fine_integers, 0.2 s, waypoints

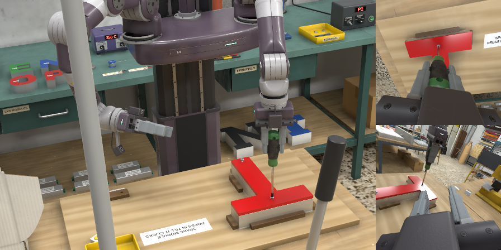R 381 -218 1109, 67 74 -7, 66 -55 50, 38. L 550 28 1092, 2 -1 -100, -33 -94 0, 31. Base. Camera 1752 -547 1854, -85 25 -46, 30 95 -5
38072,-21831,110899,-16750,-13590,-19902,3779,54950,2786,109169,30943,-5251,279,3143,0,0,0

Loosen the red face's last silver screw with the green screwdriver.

38099,-21793,110895,-16753,-13592,-19897,3780,54968,3027,108881,31273,2253,245,2207,-3,1,0
